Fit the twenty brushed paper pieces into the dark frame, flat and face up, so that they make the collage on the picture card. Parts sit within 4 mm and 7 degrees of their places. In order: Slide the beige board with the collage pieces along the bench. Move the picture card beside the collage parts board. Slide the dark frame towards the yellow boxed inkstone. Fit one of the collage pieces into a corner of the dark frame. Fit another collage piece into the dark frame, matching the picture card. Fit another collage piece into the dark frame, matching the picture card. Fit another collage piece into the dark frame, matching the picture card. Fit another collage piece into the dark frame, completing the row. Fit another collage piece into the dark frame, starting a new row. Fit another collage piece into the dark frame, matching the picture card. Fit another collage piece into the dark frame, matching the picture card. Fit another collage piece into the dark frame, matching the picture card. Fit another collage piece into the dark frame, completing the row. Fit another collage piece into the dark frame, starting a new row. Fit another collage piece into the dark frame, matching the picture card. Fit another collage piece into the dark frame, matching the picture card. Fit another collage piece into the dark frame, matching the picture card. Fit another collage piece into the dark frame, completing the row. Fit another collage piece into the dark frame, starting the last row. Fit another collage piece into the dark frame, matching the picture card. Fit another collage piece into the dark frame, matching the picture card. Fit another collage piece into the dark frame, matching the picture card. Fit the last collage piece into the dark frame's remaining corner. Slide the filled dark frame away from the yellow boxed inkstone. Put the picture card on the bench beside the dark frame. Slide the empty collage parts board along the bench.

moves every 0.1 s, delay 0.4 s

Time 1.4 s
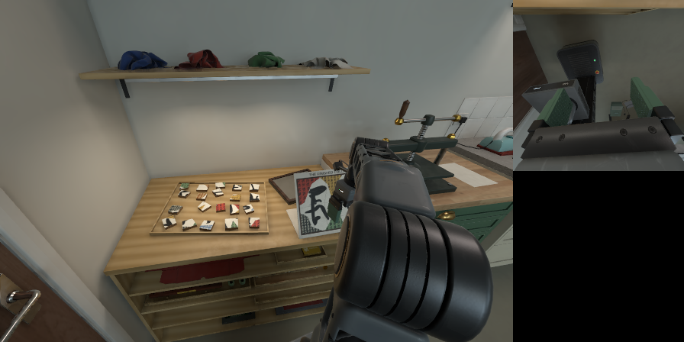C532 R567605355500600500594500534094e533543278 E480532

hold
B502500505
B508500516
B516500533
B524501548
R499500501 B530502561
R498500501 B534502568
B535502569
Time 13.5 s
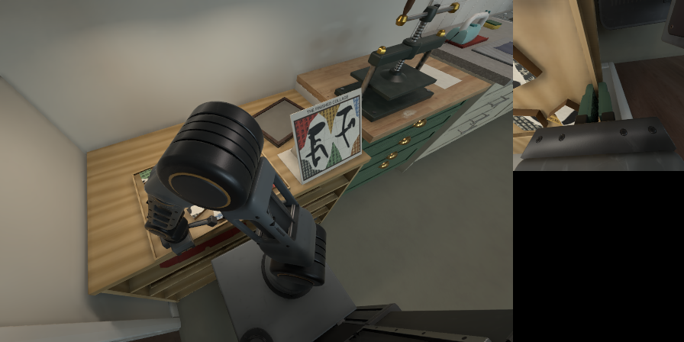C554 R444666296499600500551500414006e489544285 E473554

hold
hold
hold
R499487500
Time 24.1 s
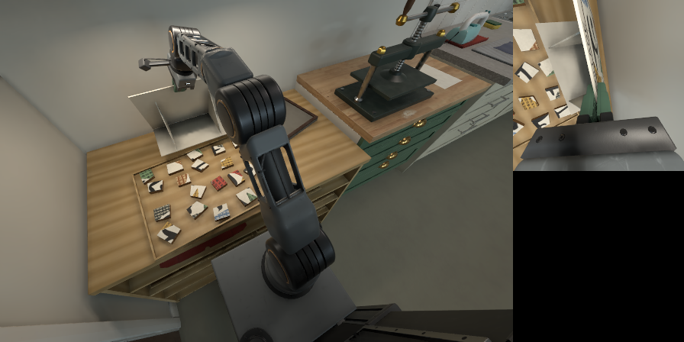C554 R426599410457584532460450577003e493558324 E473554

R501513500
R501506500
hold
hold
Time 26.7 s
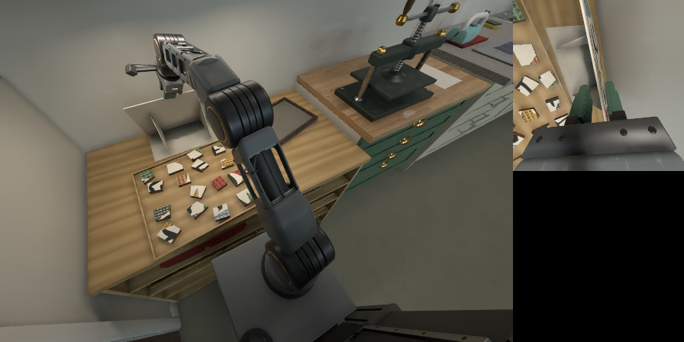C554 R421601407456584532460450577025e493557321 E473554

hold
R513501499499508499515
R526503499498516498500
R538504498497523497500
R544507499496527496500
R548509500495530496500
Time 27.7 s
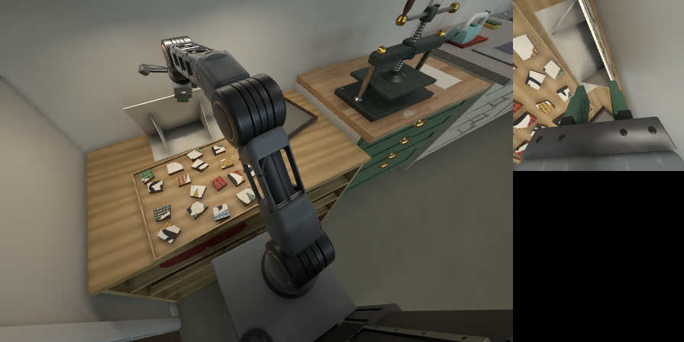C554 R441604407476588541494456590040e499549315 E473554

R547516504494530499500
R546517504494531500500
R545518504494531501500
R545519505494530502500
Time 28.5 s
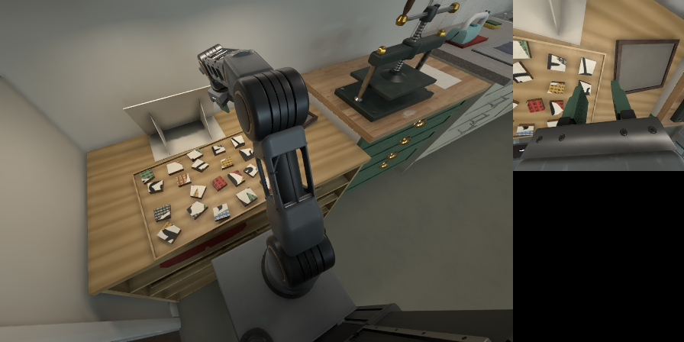C554 R479616409511595530566470569040e507549319 E473554

R542524509496530505500
R542525510497530505500
R543525511497530505500
R542525511498530505500
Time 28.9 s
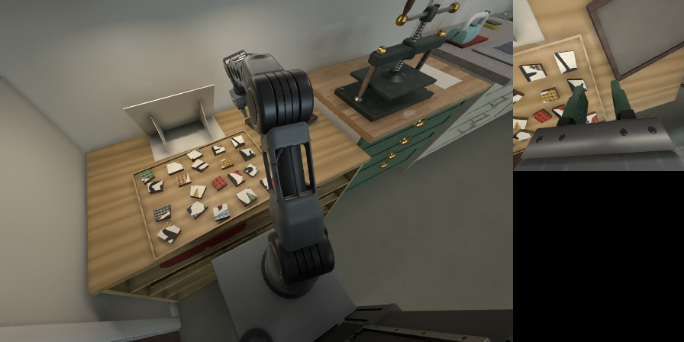C554 R498626412517597516591478535040e512554327 E473554

R541525511499530505500
R541524511500530506500
R541524512500530506500
R540524511501529505500
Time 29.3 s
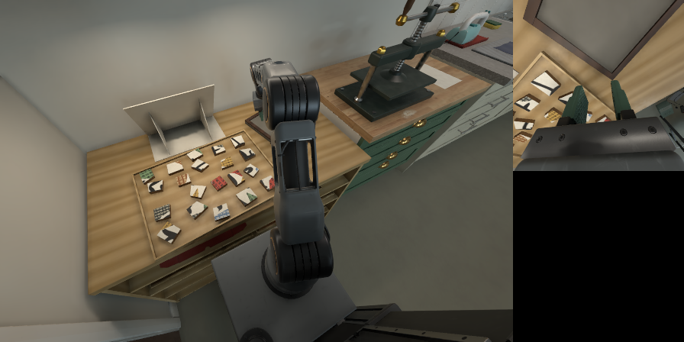C554 R519638417513599503598488486040e519561336 E473554

R536522510501527505500
R528517508502521504500
R520512506502515503500
R510506503501508501500
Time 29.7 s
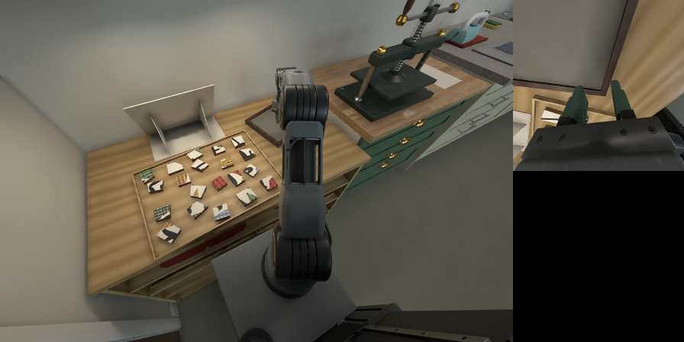C554 R534647422505600498586494449040e529571343 E473554

hold
hold
hold
hold
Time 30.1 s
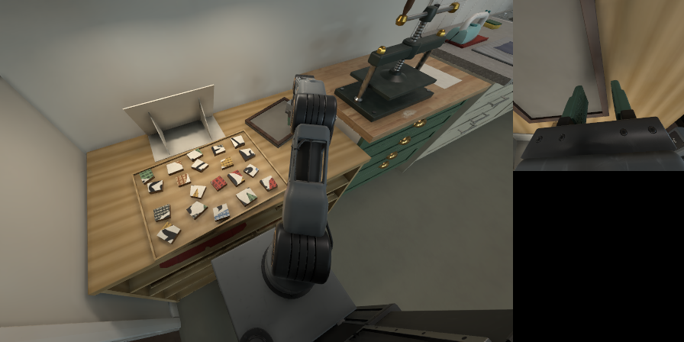C554 R546654425500600500568500426040e534577346 E473554

hold
R499508499500499500500
R498517498
R497519498500499500500
R498514498
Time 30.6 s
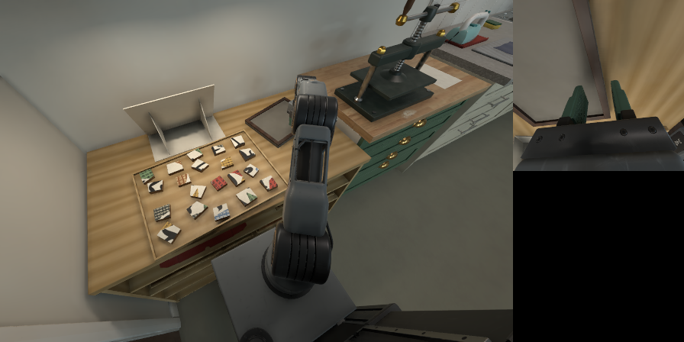C554 R546654425500600500567500426040e534576346 E473554

R499511499
R500509500
R500505500
hold
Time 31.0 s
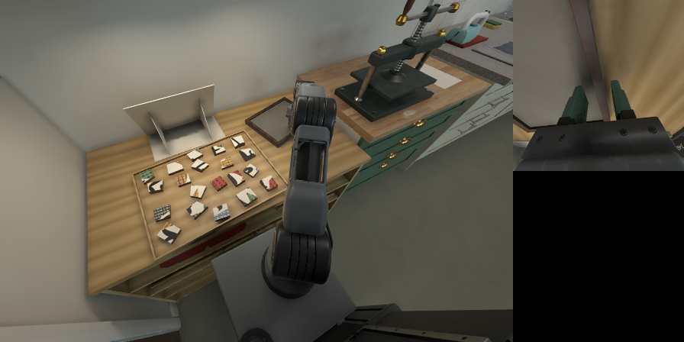C554 R545661424500600500568500427040e534578346 E473554

R500500500
hold
R500500500500500500460
hold
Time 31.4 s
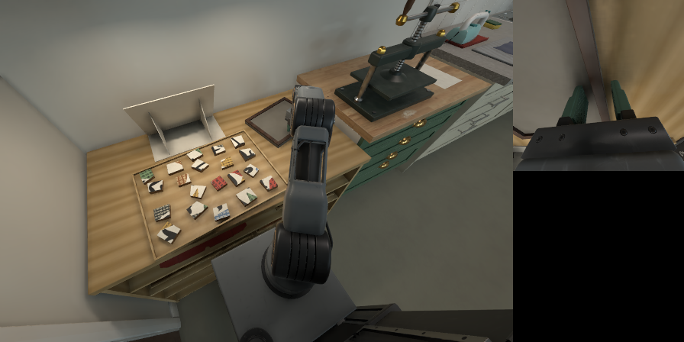C554 R545663424500600500568500427040e534579347 E473554

hold
hold
hold
hold
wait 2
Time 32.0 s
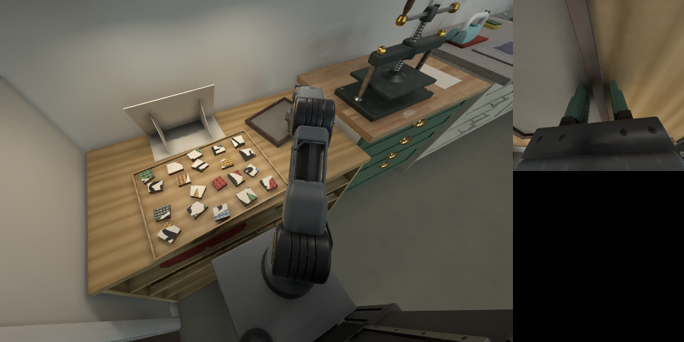C554 R545663424500600500568500427025e534579347 E473554

R501500499
R505500491
R511500481
R516500473
R518500471
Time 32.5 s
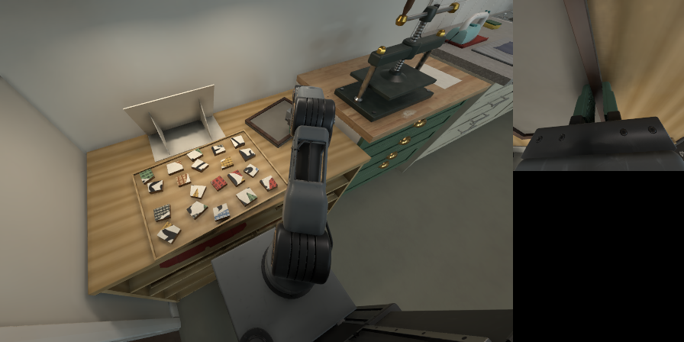C554 R545663424500600500568500427016e534579347 E473554

R519500470
R519500469
R518500470
R518500471
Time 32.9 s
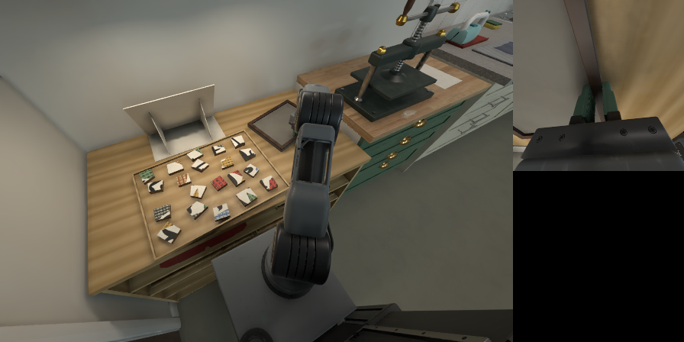C554 R550663415500600501568501427016e537571342 E473554

R517500471
R517500470
R517500470
R517500471
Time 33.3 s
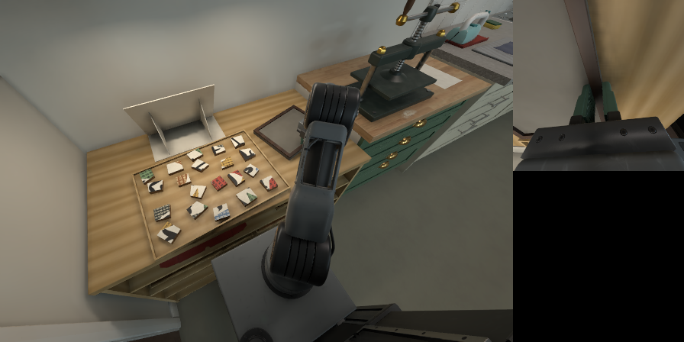C554 R558663403500600501568501427016e540564335 E473554

R517500471
R517500471
R517500471
R517500472
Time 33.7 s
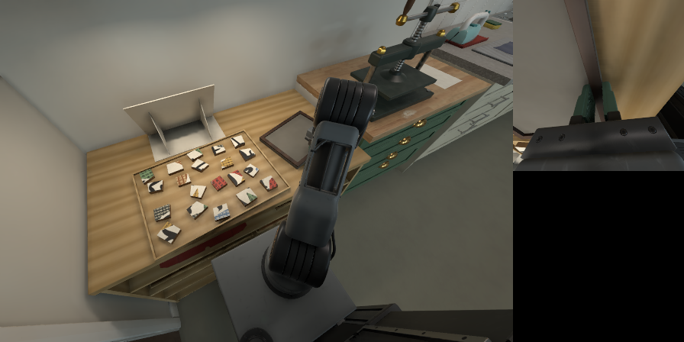C554 R565663391500600501568501427016e543558329 E473554

R514500475
R511500480
R507500488
hold
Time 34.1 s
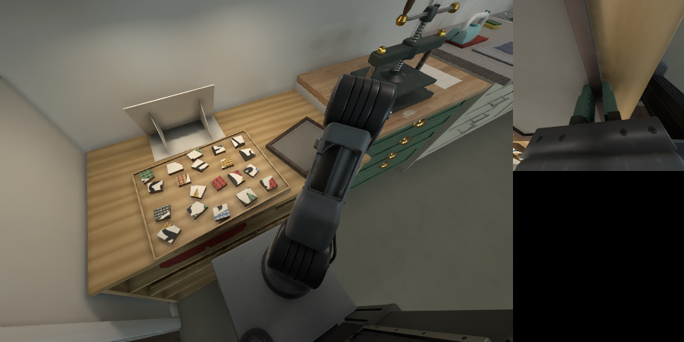C554 R572663379500600501569501427016e546554323 E473554

hold
hold
R500500499499501500514
R500500499499501500507
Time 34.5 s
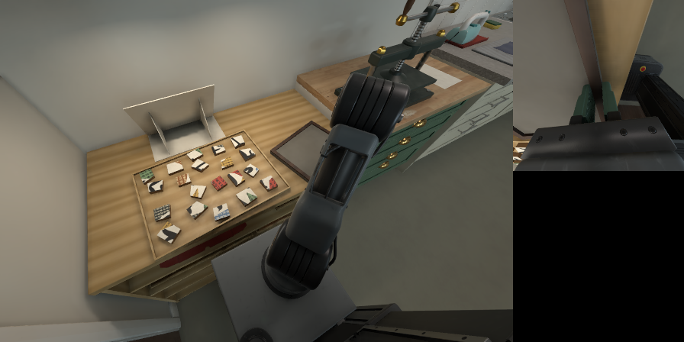C554 R575663374500600501569500427016e547552320 E473554

hold
hold
hold
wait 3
R500492501
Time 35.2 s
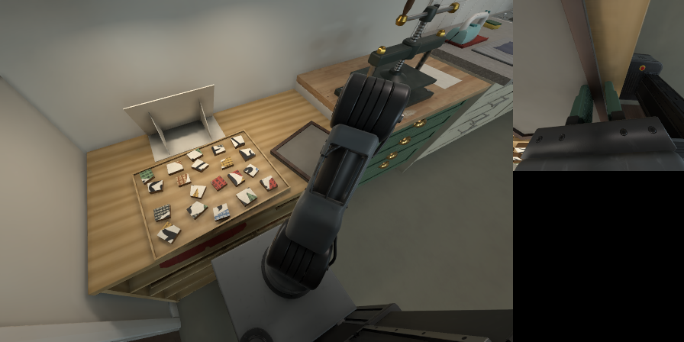C554 R575663373500600500568500427023e547552321 E473554

R498483500500499500532
R490478499500494500500
R480479498500489501500
R465485496500481500500
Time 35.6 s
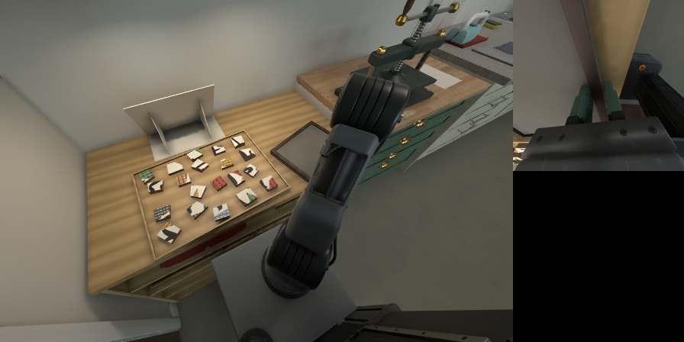C554 R575662373500600500568500427023e547552320 E473554

R452492494500474500500
R446495494500471500500
R447496494500471500500
R447496493500470500500
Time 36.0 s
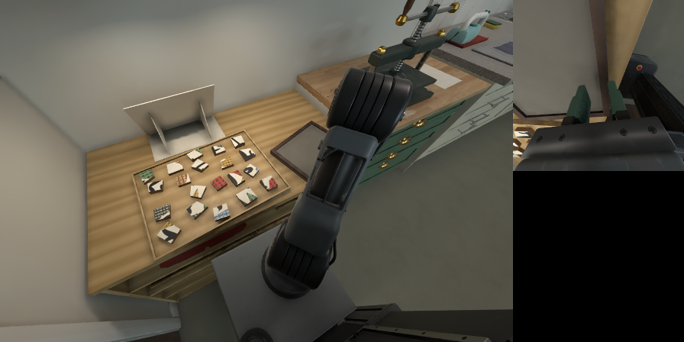C554 R566654373500600500579500439040e541547315 E473554

R446496493499470501500
R445497494499470501500
R446497494500471501500
R446496494500471501500
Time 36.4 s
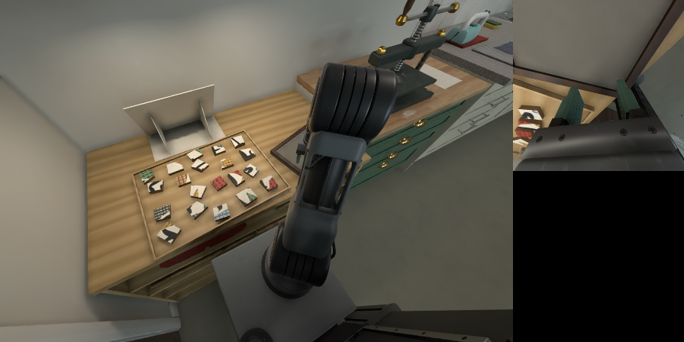C554 R541651369501600500599499484055e531542310 E473554

R446496494500470500500
R446497494500470500500
R446496494500471501500
R446496494500471501500
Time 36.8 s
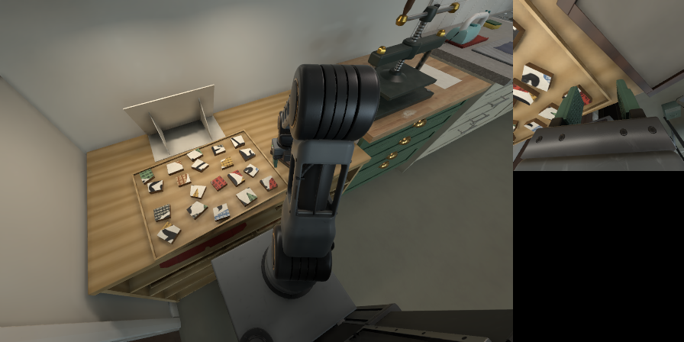C554 R517650367500600500596500528055e523540306 E473554

R446496494500470501500
R446496494499470501500
R446496495499470501500
R445497495500471500500
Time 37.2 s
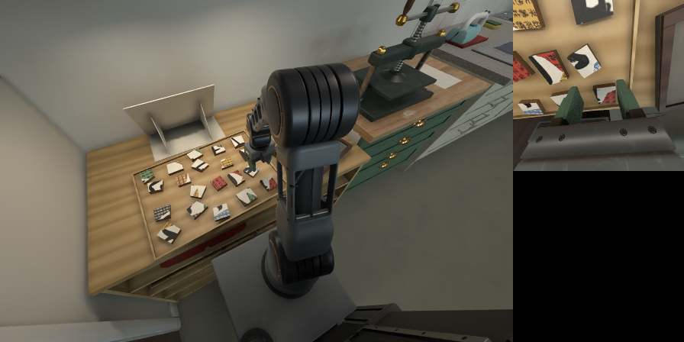C554 R497648364501600500578499562055e515540304 E473554

R445496494500471500500
R446496494500470501500
R446496494500470501500
R445496494500470501500
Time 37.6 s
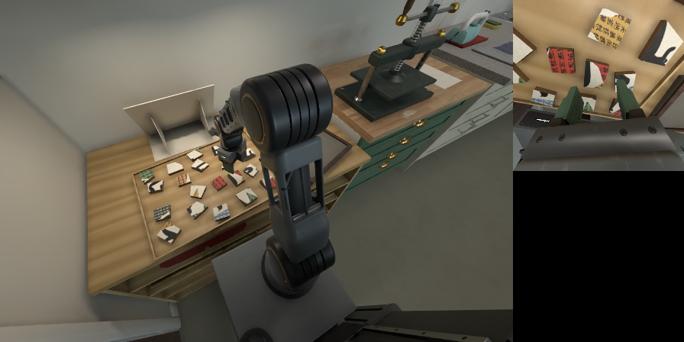C554 R474647361501600500544500590055e507542305 E473554

R445496494500471501500
R449497495500473501500
R454497495500475500500
R463498496500480500500
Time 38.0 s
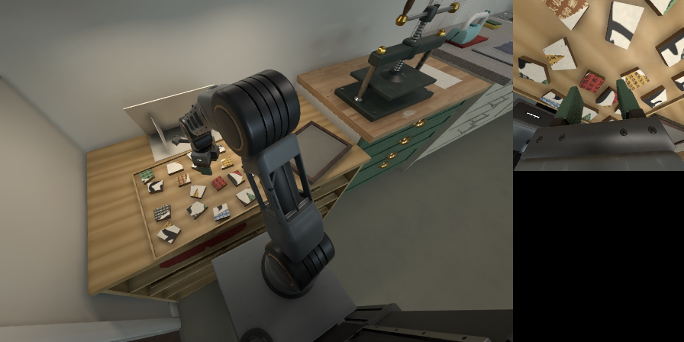C554 R451645358501600500501500600055e497546307 E473554

R473498498500485501500
R486499499500492501500
hold
hold
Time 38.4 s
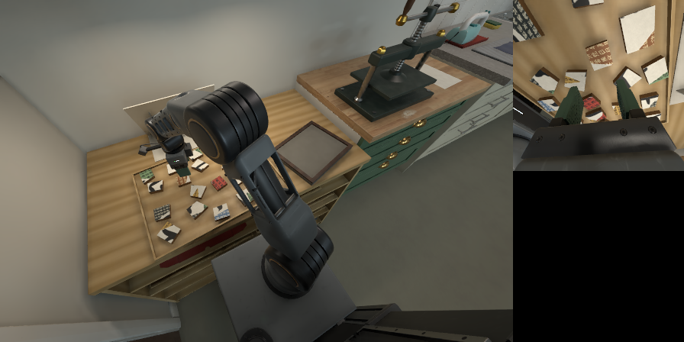C554 R430644356501600500463500593055e487551308 E473554

hold
hold
R500509501500500500496
R500518501
R500526501
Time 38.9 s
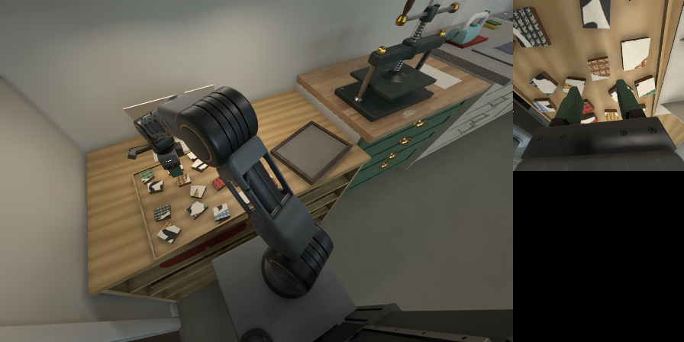C554 R428643356500600500458500591055e485552308 E473554

R501527501
R501523501
R500516501
R500508500
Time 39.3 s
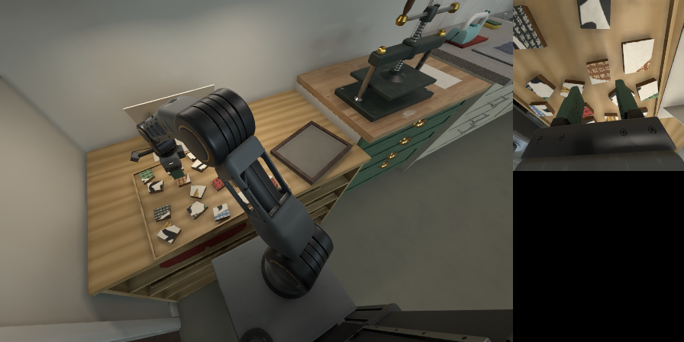C554 R428650356500600500458500591051e483555310 E473554

hold
hold
hold
hold
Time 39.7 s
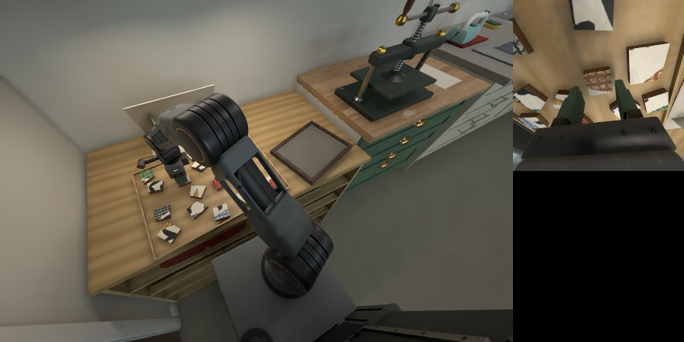C554 R428657356500600500458500591051e481558312 E473554

R501508500
R501515500
R500516500
R500511500
R500506500
hold
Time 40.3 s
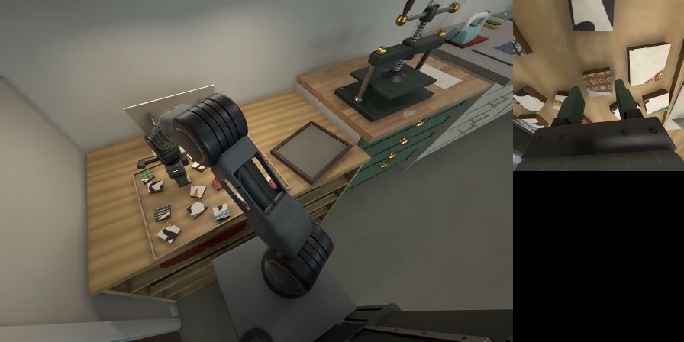C554 R428660356500600500458500591051e480559313 E473554

hold
R500500500500500500491
hold
hold
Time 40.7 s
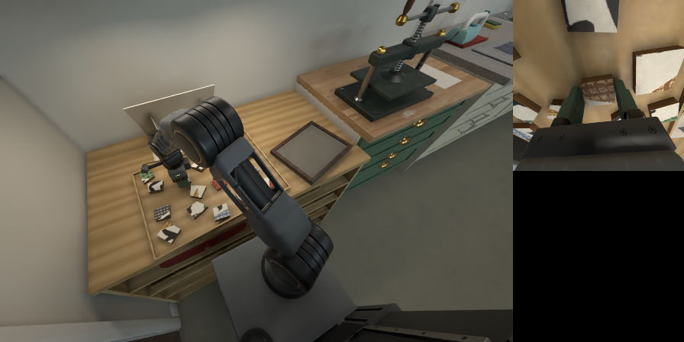C554 R428664356500600500458500591051e479560314 E473554

hold
hold
hold
R500491500
R502482501500501500500
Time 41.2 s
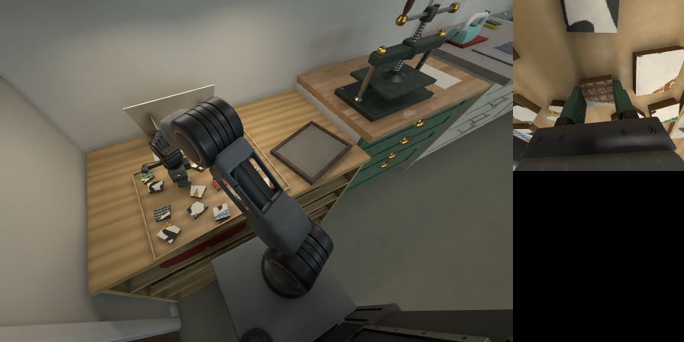C554 R428664356500600500458500591044e479560314 E473554

R509478503500504500500
R520479505500509500500
R534486509500517500500
R546494513500523500500
R552499515500525500500
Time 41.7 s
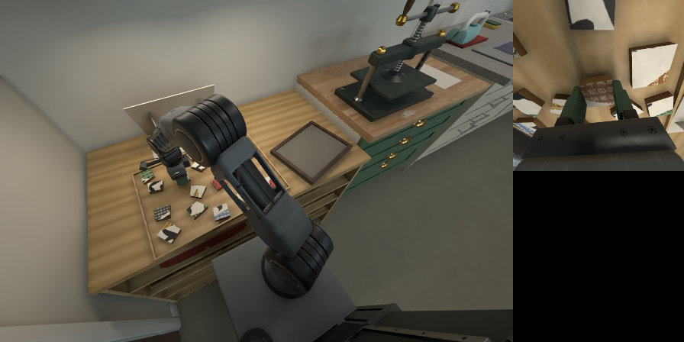C554 R431657357500600500462500593043e482557313 E473554

R553499514499525500500
R552500514499525499500
R552500515500526499500
R553500515500526499500
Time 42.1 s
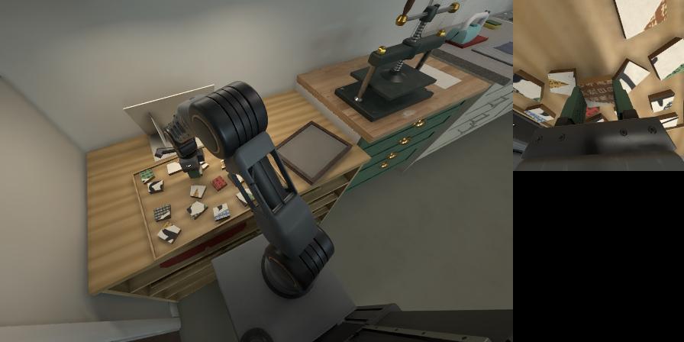C554 R450654362500600500495500600043e492551312 E473554

R553500514500525500500
R553501515500526500500
R552500515500526499500
R553500515500525499500
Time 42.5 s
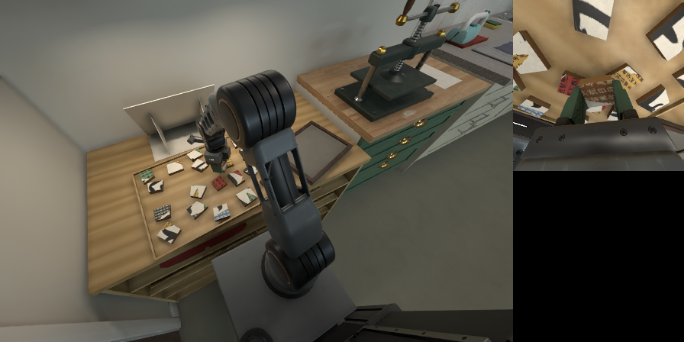C554 R470654368500600500528500596043e502547314 E473554

R553500515500525499500
R553500515500525499500
R552500515500525499500
R552500515500525500500
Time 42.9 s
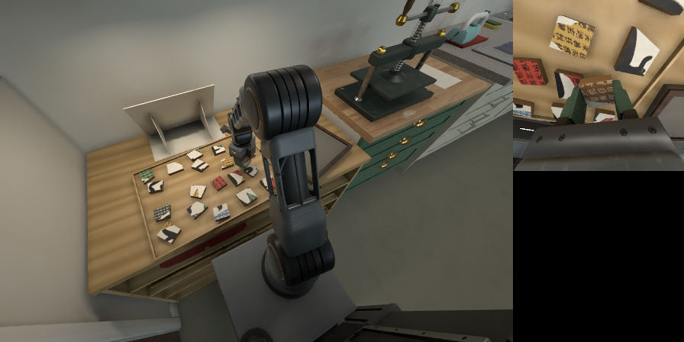C554 R496654375500600500566501575043e512546315 E473554

R553500515500526500500
R554500515500526499500
R552500515500525499500
R553500515500525499500
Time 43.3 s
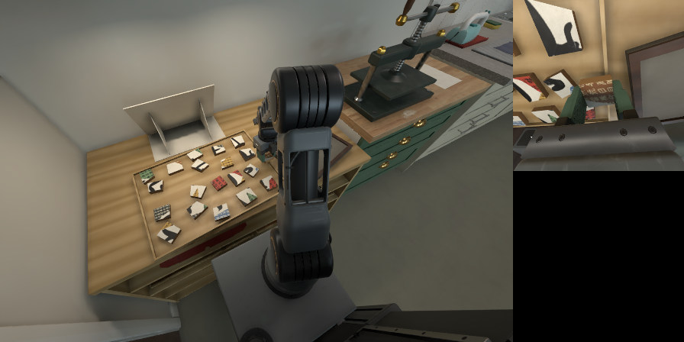C554 R518654381499600499589501545043e521547318 E473554

R553500516501526499500
R553500515501526499500
R553500515500526500500
R553500515500525500500
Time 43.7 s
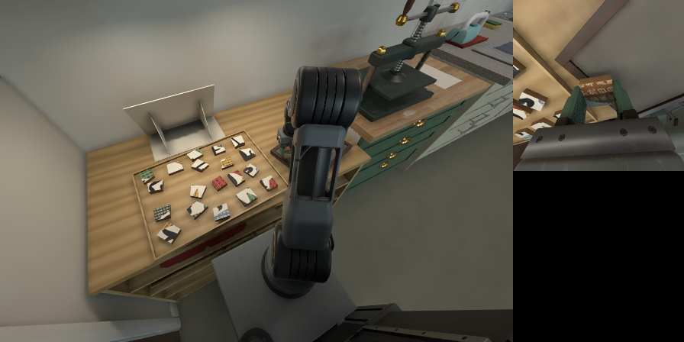C554 R541654388500600499600501508043e530550322 E473554

R552500515500525499500
R553500515500525499500
R552500515500525500500
R549501514500524500500
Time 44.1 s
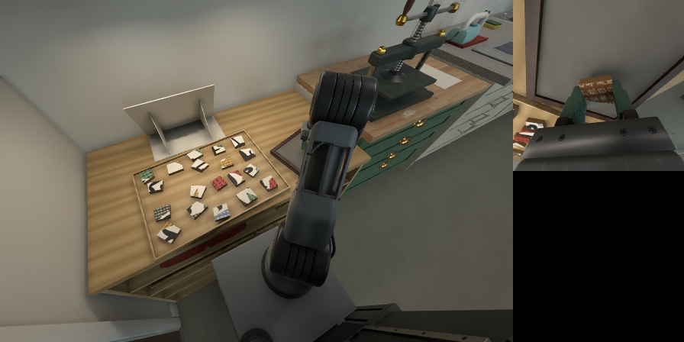C554 R561654393499600500597501475043e540555327 E473554

R545503513500522499500
R534506509500516499500
R522508506500511499500
R510505503
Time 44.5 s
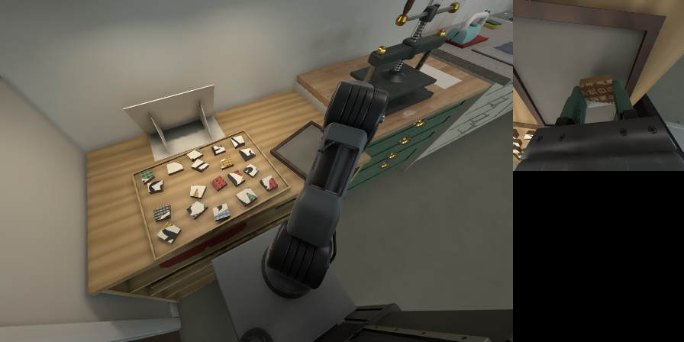C554 R586654400499600500578500438043e551565332 E473554

R503502502
R500500500501500500500
hold
hold
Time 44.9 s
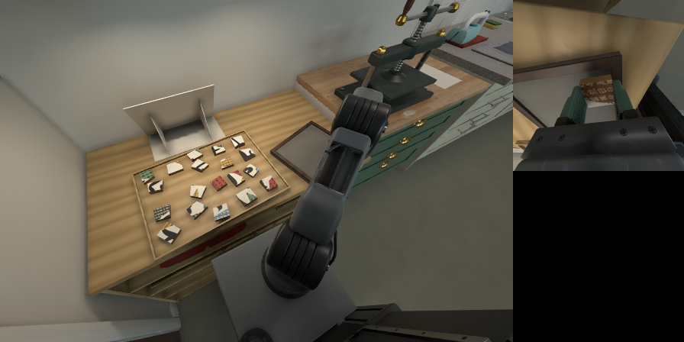C554 R594657402500600499569499427043e556572335 E473554

hold
R498503499
R496506499
R497508499
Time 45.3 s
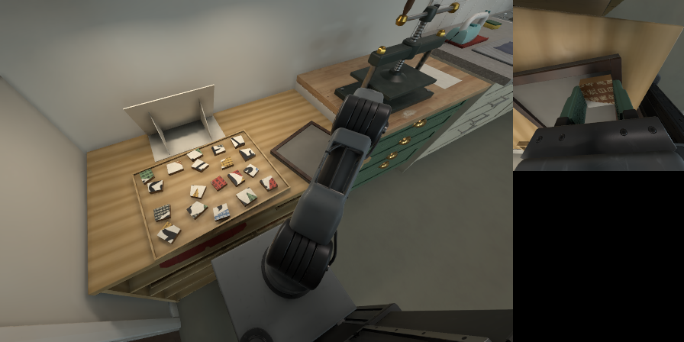C554 R594657402500600500569500427043e556572335 E473554

R499509500
R501508500
R502505500
R503502500
R503501500
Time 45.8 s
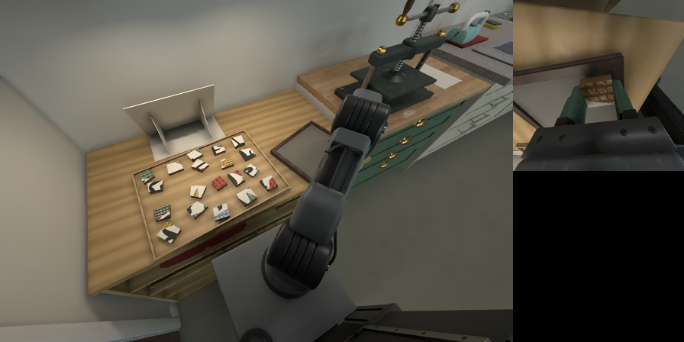C554 R593659402500600500569500427043e556572335 E473554

hold
R501500500
hold
hold
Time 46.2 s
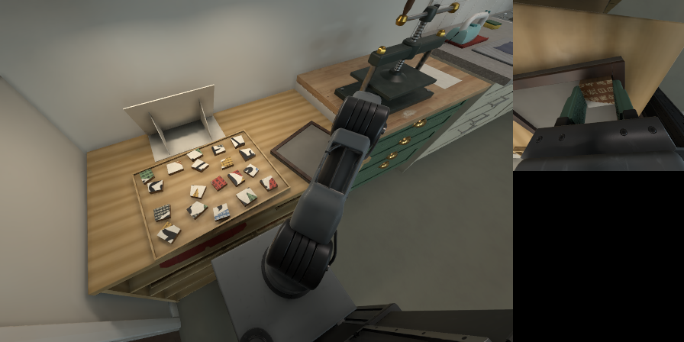C554 R594661402500600500569500427043e557573336 E473554

R501500500500500500505
hold
hold
hold
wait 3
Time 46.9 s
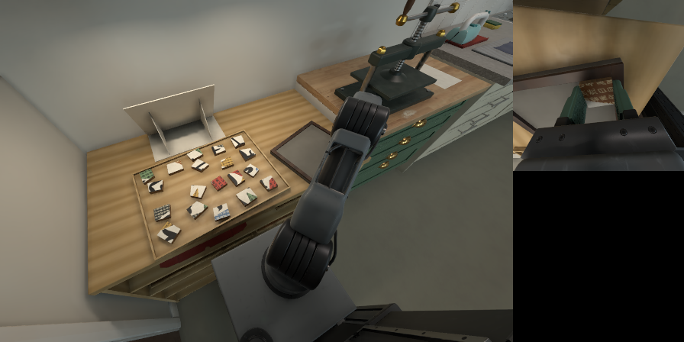C554 R594661402500600500569500427045e557574336 E473554

hold
R499491500
R498483499500499500516
R488482499500497500500
R475486498500494500500
R461492497500490500500
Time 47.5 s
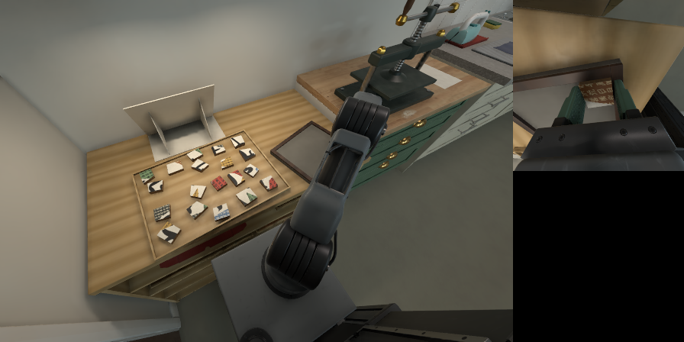C554 R594660402500600500569500427048e557573335 E473554

R451496496500486500500
R446499496499485500500
R446500496499486500500
R446500496500486500500
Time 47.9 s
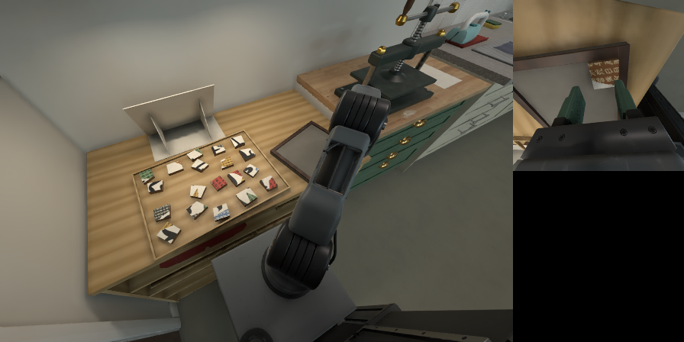C554 R582654401500600500577500436063e551566333 E473554

R446500496500485500500
R446500496500485501500
R447500496500485501500
R446500496500486500500
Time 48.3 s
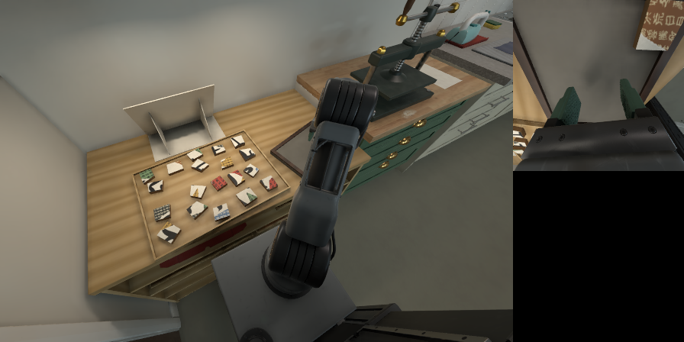C554 R558654399501600500589499454064e540558331 E473554

R446500496500486500500
R446500495499485501500
R447500496500485501500
R446500496500485500500
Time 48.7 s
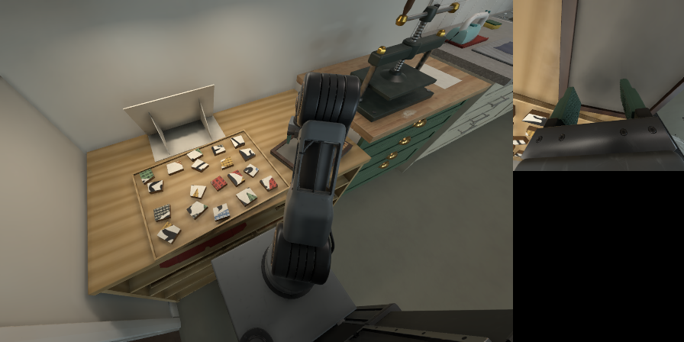C554 R538654398501600500596499472064e530555329 E473554

R445500496500486500500
R446500496500486501500
R446500496500485501500
R446500496500485500500
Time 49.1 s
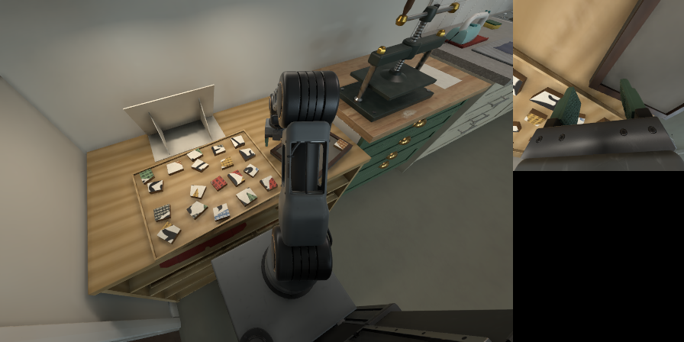C554 R515654396501600500600499495064e520553328 E473554

R446500496500486500500
R446500496500486501500
R446500496500485501500
R446499496500485500500
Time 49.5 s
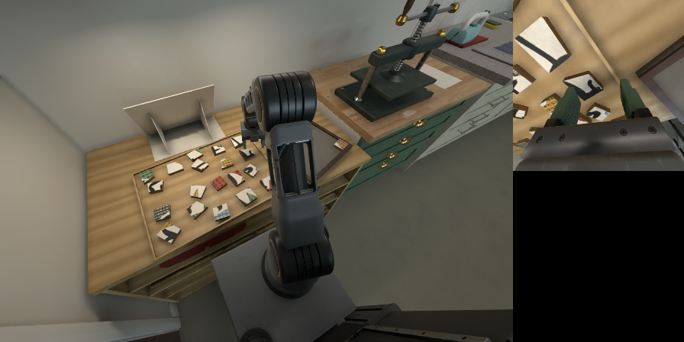C554 R491654394501600500599499516064e510555327 E473554

R447500496500485500500
R447500496500485501500
R446500496500486501500
R449502496500487500500
